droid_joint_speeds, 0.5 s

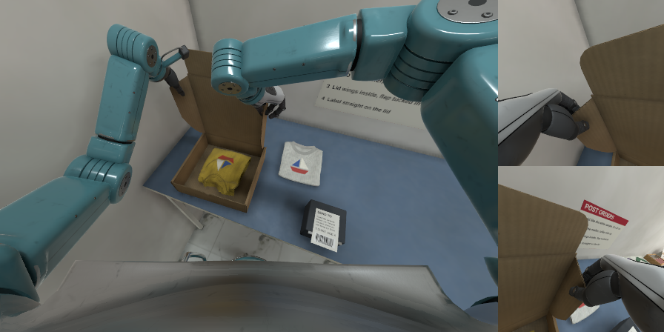R joints 108 2 -107 85 73 -102 154, 526 -39 290, 27 8 -96, 36 -93 2, 2, tips 24 46 123, 21 59 125, 4 67 123. L joints 54 17 -20 90 12 -95 53, 629 235 290, 17 -24 -96, -85 -53 -2, 0, tips 18 -50 122, 22 -61 125, 4 -65 124. Torso joints 375. Base. Camera 117 1 619, 56 1 -83, 1 -100 0

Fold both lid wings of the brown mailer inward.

[0.00, 0.00, 0.00, 0.00, 0.00, 0.00, 0.00, 1.00, -0.008, -0.001, 0.000, 0.000, 0.000, 0.000, 0.000, 0.000, 0.000, 0.02, -0.10, -0.03, 0.00, -0.24, -0.17, 0.31, 1.00, 0.000, 0.000, 0.000, 0.000, 0.000, 0.000, 0.000, 0.000, 0.000, 0.000, 0.000, 0.000, 0.000]
